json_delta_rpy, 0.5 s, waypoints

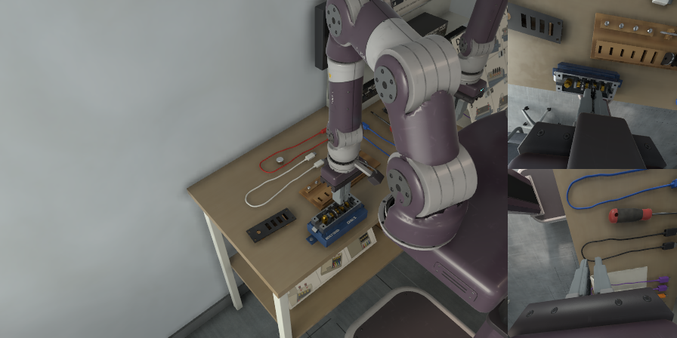R 298 -318 124, -1 1 -100, 100 0 -1, 12. L 305 118 102, 0 0 -100, 0 -100 0, 8. Base. Camera -156 618 940, 60 -34 -73, -59 -80 -11

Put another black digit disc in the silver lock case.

{"right": {"position": {"x": -0.3, "y": -0.1, "z": -0.5}, "rotation": {"roll": -0.6, "pitch": -0.2, "yaw": 0.4}}, "left": {"position": {"x": -2.0, "y": 4.0, "z": -6.0}, "rotation": {"roll": 0.1, "pitch": 0.0, "yaw": 0.1}, "grip": 0.00}, "base": {"forward": 0.5, "left": 0.4, "turn_left": 0.0}}
